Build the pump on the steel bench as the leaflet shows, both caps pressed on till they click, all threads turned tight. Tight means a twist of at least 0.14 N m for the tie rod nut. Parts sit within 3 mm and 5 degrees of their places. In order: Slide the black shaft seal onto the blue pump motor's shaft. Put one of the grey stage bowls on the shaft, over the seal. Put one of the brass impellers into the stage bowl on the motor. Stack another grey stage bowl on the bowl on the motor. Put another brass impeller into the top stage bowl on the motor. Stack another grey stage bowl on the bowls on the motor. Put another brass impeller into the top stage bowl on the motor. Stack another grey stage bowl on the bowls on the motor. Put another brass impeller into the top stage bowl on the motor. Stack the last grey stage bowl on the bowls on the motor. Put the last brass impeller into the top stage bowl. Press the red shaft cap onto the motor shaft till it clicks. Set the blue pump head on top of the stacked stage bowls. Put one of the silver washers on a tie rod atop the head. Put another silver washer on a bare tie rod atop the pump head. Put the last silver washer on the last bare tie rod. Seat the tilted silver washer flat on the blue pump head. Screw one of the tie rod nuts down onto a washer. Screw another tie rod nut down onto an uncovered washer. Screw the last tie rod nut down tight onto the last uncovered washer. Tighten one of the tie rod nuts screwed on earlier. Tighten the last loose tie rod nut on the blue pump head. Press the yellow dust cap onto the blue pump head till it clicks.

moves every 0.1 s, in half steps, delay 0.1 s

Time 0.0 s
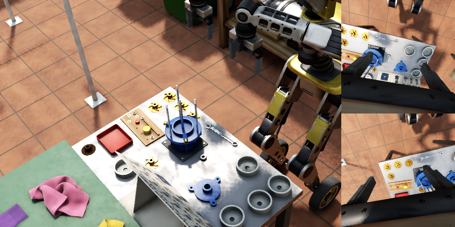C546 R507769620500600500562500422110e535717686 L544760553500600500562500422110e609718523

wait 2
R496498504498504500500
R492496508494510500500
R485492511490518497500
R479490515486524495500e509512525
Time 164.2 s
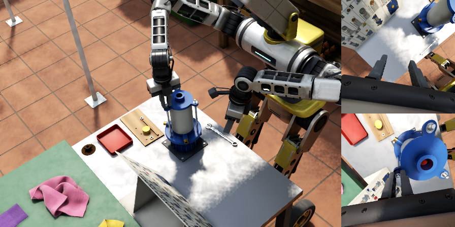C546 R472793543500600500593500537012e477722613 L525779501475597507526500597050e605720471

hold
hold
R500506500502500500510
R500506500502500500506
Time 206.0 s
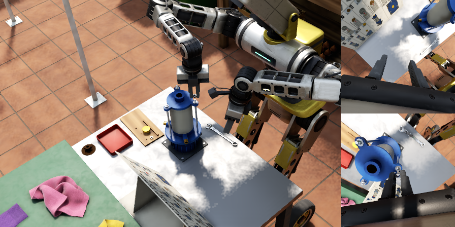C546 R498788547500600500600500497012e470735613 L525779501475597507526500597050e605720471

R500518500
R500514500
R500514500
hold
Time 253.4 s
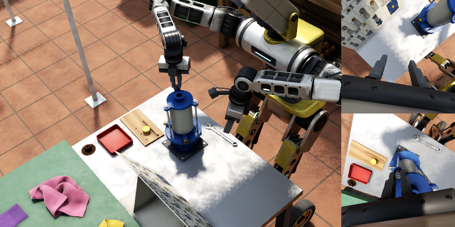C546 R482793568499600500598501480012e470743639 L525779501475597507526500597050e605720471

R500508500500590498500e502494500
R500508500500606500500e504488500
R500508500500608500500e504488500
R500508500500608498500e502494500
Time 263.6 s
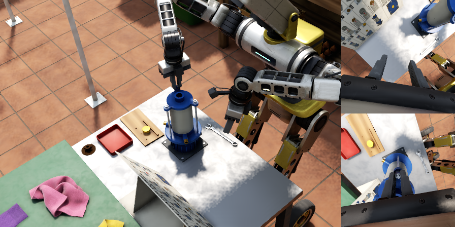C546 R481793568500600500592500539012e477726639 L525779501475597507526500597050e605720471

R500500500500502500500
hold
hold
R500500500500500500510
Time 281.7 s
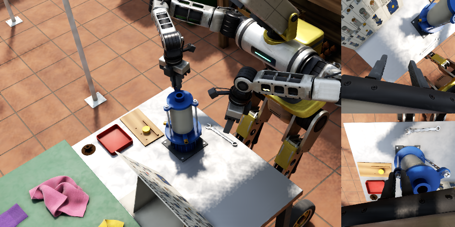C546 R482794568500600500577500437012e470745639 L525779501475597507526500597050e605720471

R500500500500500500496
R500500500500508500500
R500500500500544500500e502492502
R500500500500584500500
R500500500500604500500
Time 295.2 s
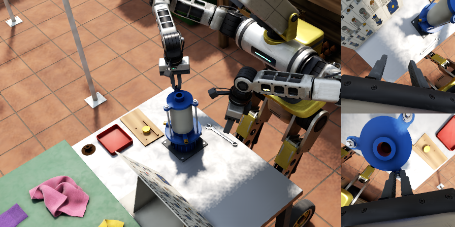C546 R481794568500600500400500507012e472738640 L525779501475597507526500597050e605720471

R500500500500504500500
hold
R500500500500506500500
R500500500500534500500
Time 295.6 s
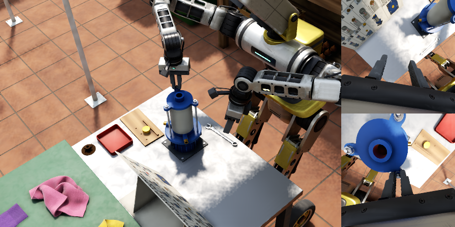C546 R481794568500600500401500514012e472738640 L525779501475597507526500597050e605720471

R500500500500562500500e504488500
R500500500500576500500
R500500500500572500500
R500500500500546500500
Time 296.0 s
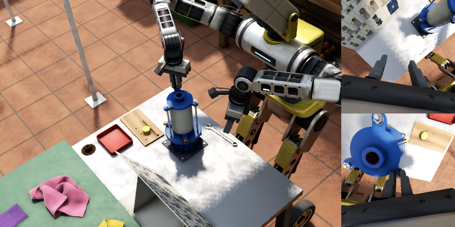C546 R481794568500600500410500543012e472736640 L525779501475597507526500597050e605720471

R500500500500518500500
hold
hold
R500500500500544500500
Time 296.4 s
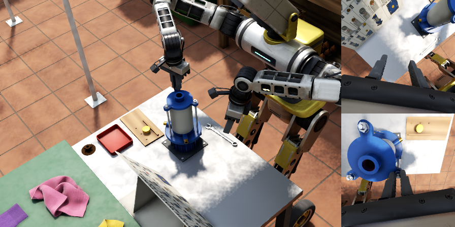C546 R481794568500600500425500566012e473736640 L525779501475597507526500597050e605720471

R500500500500580500500e506486498
R500500500500560500500
R500500500500524500500
hold
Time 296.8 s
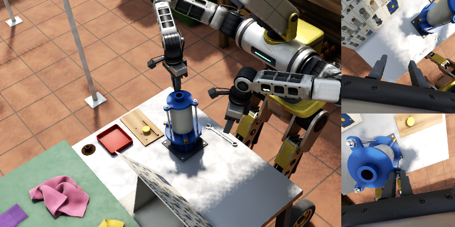C546 R481794568500600500453500588012e473734640 L525780501475597507526500597050e605720471

hold
R500500500500546500500
R500500500500580500500
R500500500500560500500
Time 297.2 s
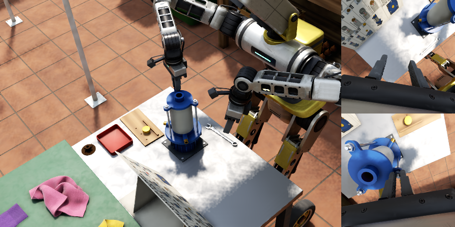C546 R481794568500600500466500594012e473734640 L525779501475597507526500597050e605720471

R500500500500524500500
hold
hold
R500500500500546500500e504488498
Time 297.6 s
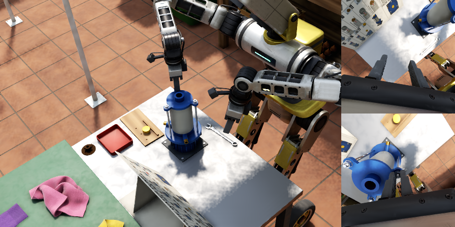C546 R481794568500600500491500600012e474734640 L525779501475597507526500597050e605720471

R500500500500580500500
R500500500500562500500
hold
hold
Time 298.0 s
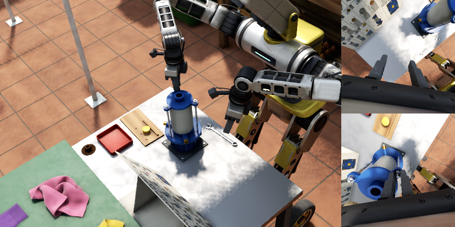C546 R482794568500600500527500596013e474732639 L525779501475597507526500597050e605720471

hold
R500500500500504500510
R500500500500504500509
hold
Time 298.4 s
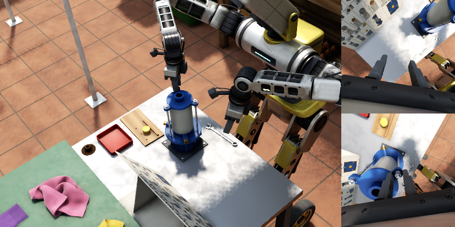C546 R482794568500600500530500595022e474732639 L525779501475597507526500597050e605720471

R500500500500500500500
R500494500500496500500
R500480500500490500500
R500470498500474500500
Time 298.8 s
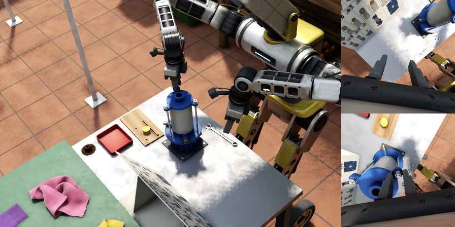C546 R482793568500600500528500596022e474732640 L525779501475597507526500597050e605720471

R502466496500454500500
R506474492500434500500
R511484489500418500500e499496486
R513492485500408500500e497498482
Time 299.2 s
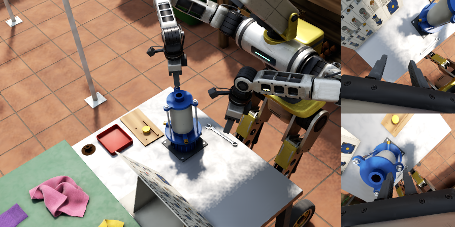C546 R482787567500600500497500600022e475731639 L525779501475597507526500597050e605720471

R513494483500402500500e493502480
R513496483500400500500e491506477
R513494483500400500500e493506480
R513494483500400500500e493506480
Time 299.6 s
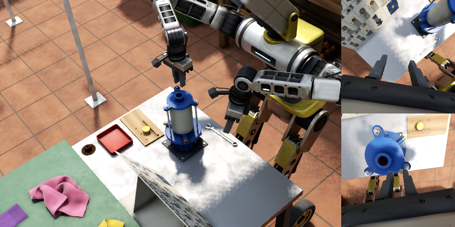C546 R485786564500600500432500573022e473731635 L525779501475597507526500597050e605720471

R513494483500398500500e493506480
R513496483500398500500e493506480
R513496483500400500500
R513496483500400500500
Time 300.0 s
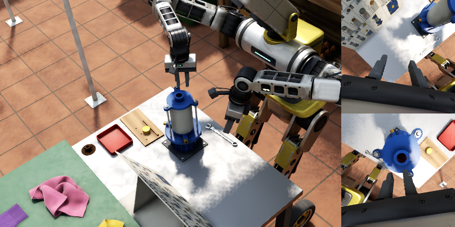C546 R488784559500600500400500496022e472732630 L525779501475597507526500597050e605720471

R513498483500400500500
R513500485500400500500e495508480
R513504485500400500500e495508480
R513504485500400500500e493512480
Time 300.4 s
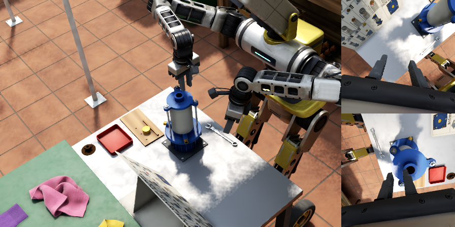C546 R491784556500600500430500429022e470735625 L525780501475597507526500597050e605720471

R513504483500400500500e493514478
R513506483500400498500e495512478
R513506485500400500500
R511506485500400500500
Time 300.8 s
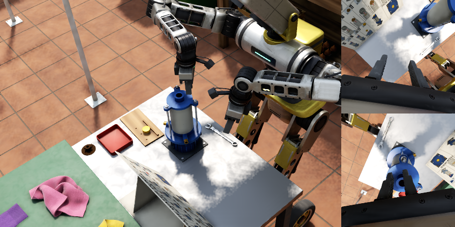C546 R494785552500600500497500400022e469737620 L525780501475597507526500597050e605720471

R513506485500398500500
R513506485500400500500
R513504485500402500500e499508478
R511506487500412500500
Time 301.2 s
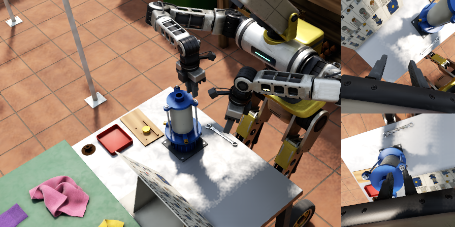C546 R497787549500600500567500426022e468741615 L525779501475597507526500597050e605720471

R509508488500432500500
R504516492500456500500
R502526496500478500500
R502532500500492500500
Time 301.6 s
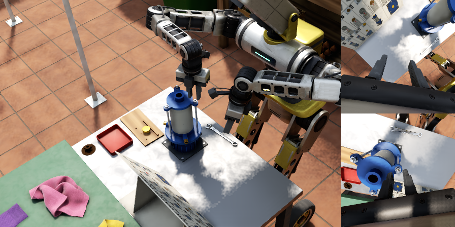C546 R498789547500600500592500462022e468744611 L525779501475597507526500597050e605720471

R500526500
R500516500500500500478
hold
R500502500
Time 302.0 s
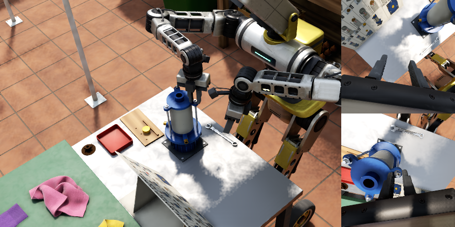C546 R498794547500600500593500463012e467746611 L525779501475597507526500597050e605720471

hold
hold
hold
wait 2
R500502500500540500500
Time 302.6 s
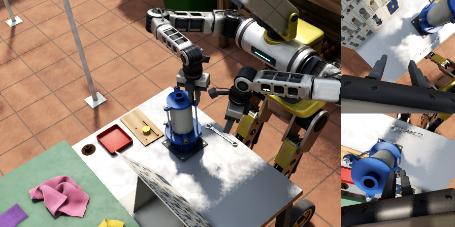C546 R498794547499600500593501463012e467746611 L525779501475597507526500597050e605720471

R500502500500580500500e502486504
R502502500500596500500
R502502500500598498500
R502502500498598500500
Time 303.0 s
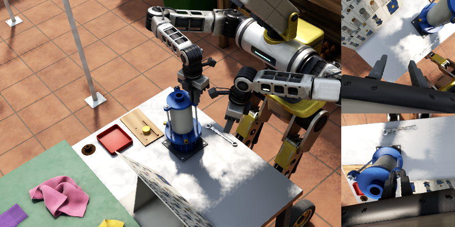C546 R498794547499600500567501426012e467744611 L525779501475597507526500597050e605720471

R502502498500598500500e504484504
R502502498500598498500
R502502498500598498500
R502502498500598500500
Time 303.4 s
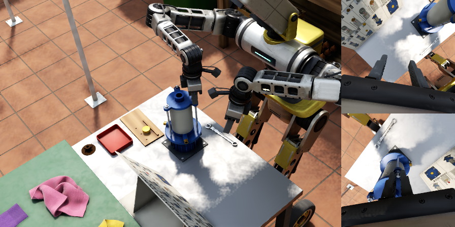C546 R498794547500600500501500400012e468741612 L525780501475597507526500597050e605720471

R502502498498598500500e506482502
R502502496498600500500
R502502496498594500500
R502502496498558500500
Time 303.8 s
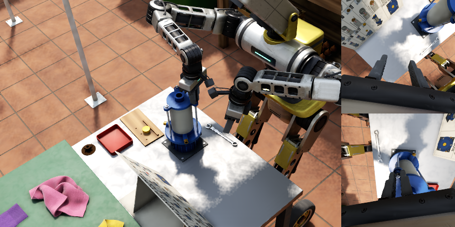C546 R498794547500600500435500424012e469738613 L525779501475597507526500597050e605720471

R502502496500522500500
hold
hold
R502502496498546500500
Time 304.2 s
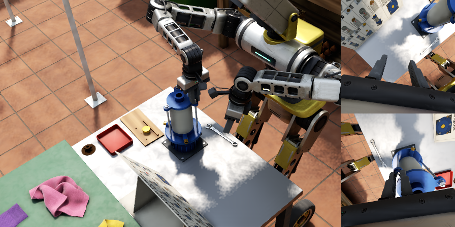C546 R498794547499600501418500443012e469737613 L525779501475597507526500597050e605720471

R502502496498580500500e506482502
R500502496498560500500
R500502494498524500500
hold
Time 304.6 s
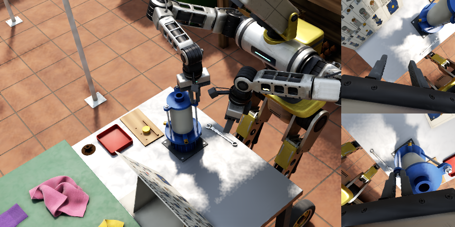C546 R498794547499600500404500473012e470735613 L525779501475597507526500597050e605720471

hold
R500502494498546500500
R500502496498582500500
R500502494498562500500
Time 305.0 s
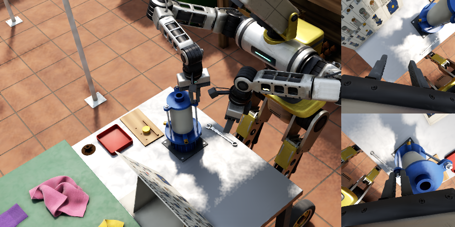C546 R498794547499600501401499489012e470734613 L525779501475597507526500597050e605720471

hold
hold
hold
R500502496498504500510
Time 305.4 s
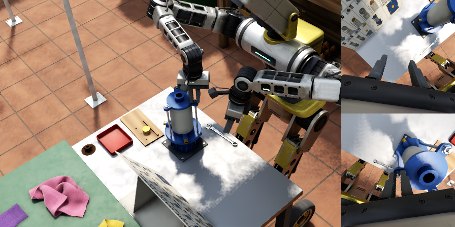C546 R498794547500600501401499515012e471733613 L525779501475597507526500597050e605720471

hold
hold
hold
R500490500500500500500
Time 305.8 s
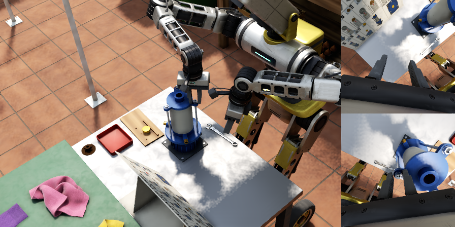C546 R498794547500600500401500516022e471734613 L525779501475597507526500597050e605720471

R500476500500494500500
R496468500500482500500
R492468500500466500500
R484472497500446500500e502496504
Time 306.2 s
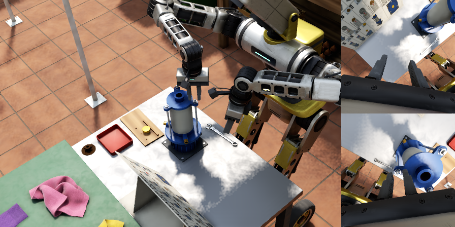C546 R498789547500600500400500507022e471732614 L525779501475597507526500597050e605720471

R474482496500428500500
R466488496500414500500
R462492494500406500500
R462494494500402500500
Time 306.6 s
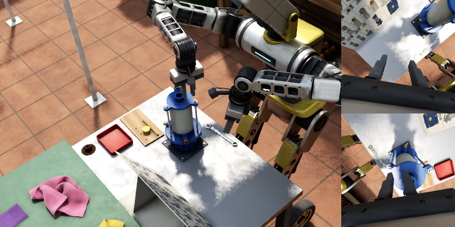C546 R492785546500600500412500452022e471734615 L525779501475597507526500597050e605720471

R462494494500400500500e494516502
R462496496500400500500e496512500
R464502496500402502500
R464506496500402502500
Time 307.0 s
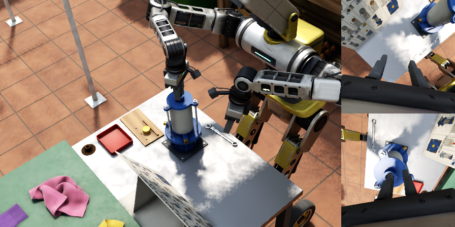C546 R484784545500600500468500405022e469738615 L525779501475597507526500597050e605720471

R464508494500400500500
R466508494500402500500
R466508496500404500500e496514498
R470508496500416500500e498508500
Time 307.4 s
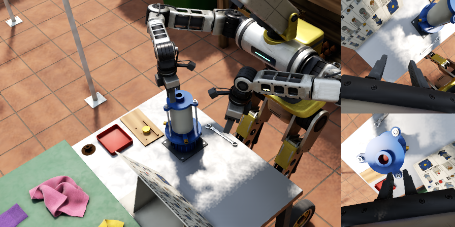C546 R476786544500600500540500408022e467743614 L525779501475597507526500597050e605720471

R476512497500436502500
R486518497500458502500
R494528500500480500500
R498530500500494500500
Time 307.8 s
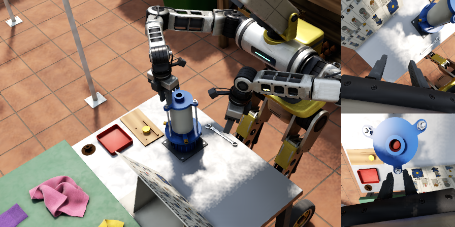C546 R472789543500600500574500433022e467746614 L525780501475597507526500597050e605720471

R500526500
R502516500500500500478
hold
hold
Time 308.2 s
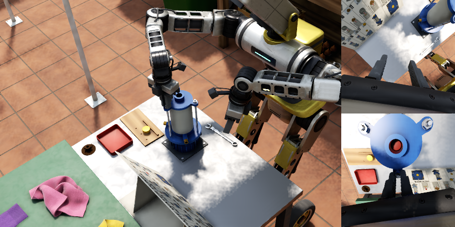C546 R472794543500600500575500434012e466748614 L525779501475597507526500597050e605720471

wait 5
R500504500500540500500
R500504500500580500500
R500504500500596500500
R500504500500598500500e502490502
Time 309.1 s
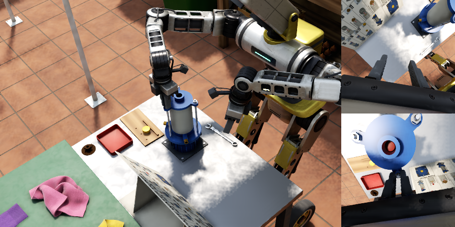C546 R472794543500600500553500415012e466748615 L525779501475597507526500597050e605720471

R500504500500600500500
R500504500500600500500
R500504500500598498500
R500504500500598498500
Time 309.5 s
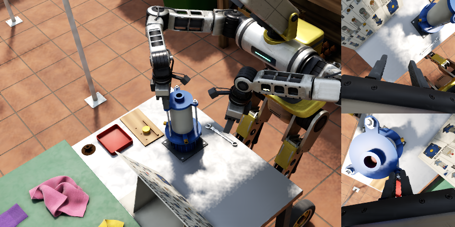C546 R472794543499600500484500401012e467746615 L525779501475597507526500597050e605720471

R500504500500600500500e502490502
R500504500500600500500
R500504500500600500500
R500504500500594500500e504486502
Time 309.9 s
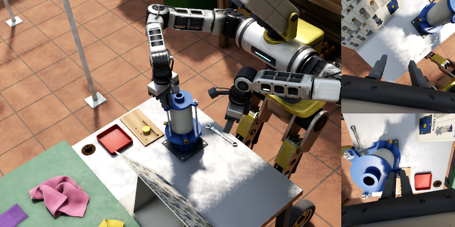C546 R472794543500600500424500436012e467744615 L525779501475597507526500597050e605720471

R500504502500560500500
R500504502500524500500
hold
hold
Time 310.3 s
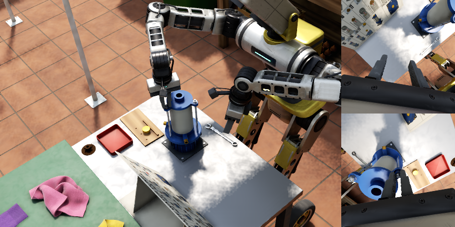C546 R472794543500600500404499473012e468742615 L525780501475597507526500597050e605720471

R500504500500546500500
R500504500500582498500
R500504502500562498500
R500504502502526500500
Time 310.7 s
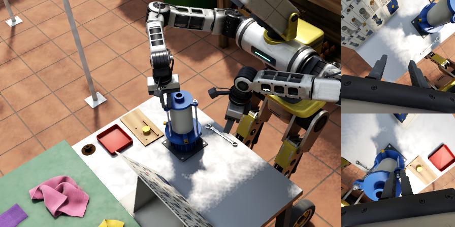C546 R472794543500600499400500502012e468742615 L525779501475597507526500597050e605720471

hold
hold
R500504500500546500500
R500504500500582500500
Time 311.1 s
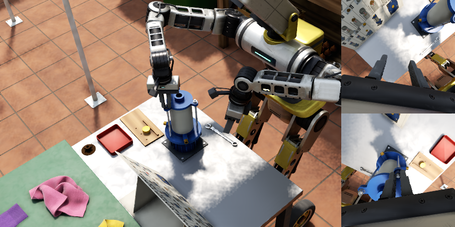C546 R472794543500600500401500512012e468742615 L525779501475597507526500597050e605720471

R500504500500562500500
R500504502500526500500
hold
hold
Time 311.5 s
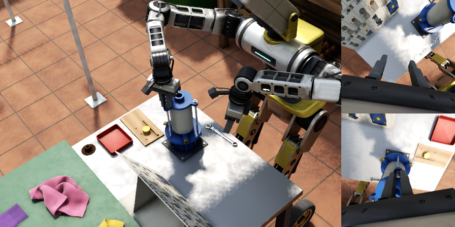C546 R472794543499600500412500547012e468741615 L525779501475597507526500597050e605720471

R500504500502506498510
R500504500502506500506
R500500500500504500500
R500498500
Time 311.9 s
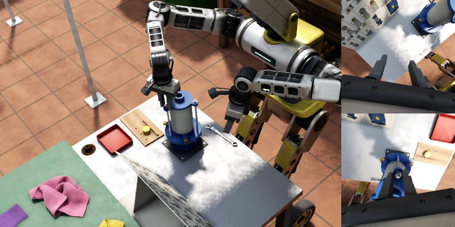C546 R472794543500600500413500549018e468741615 L525780501475597507526500597050e605720471

R500496500
R500484500
R500466500500500500530
R494448502500502500500
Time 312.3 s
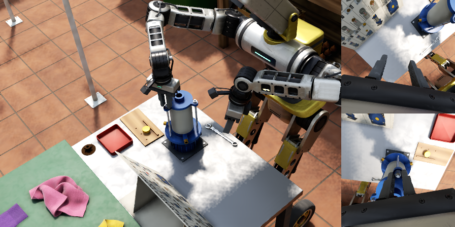C546 R472793543500600500413500549018e468741615 L525779501475597507526500597050e605720471

R484442505500506500500
R465454514500516500500
R447470521500524500500e505484516
R434490528500528500500e501494520
